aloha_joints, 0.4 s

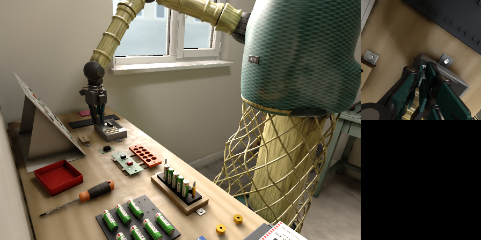R joints 113 31 24 91 -61 -40 -85, 785 -325 56, 1 0 -100, -87 -49 0, 8. Torso joints 749. Base. Camera 872 729 484, -41 -83 -38, -91 42 6
[1.974, 0.544, 0.418, 1.596, -1.065, -0.694, -1.481, 0.07, 0.749, 0.000, 0.000, 0.000]

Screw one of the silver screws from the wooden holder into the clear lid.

[2.007, 0.419, 0.271, 1.559, -0.807, -0.599, -0.696, 0.00, 0.748, 0.000, 0.000, 0.000]
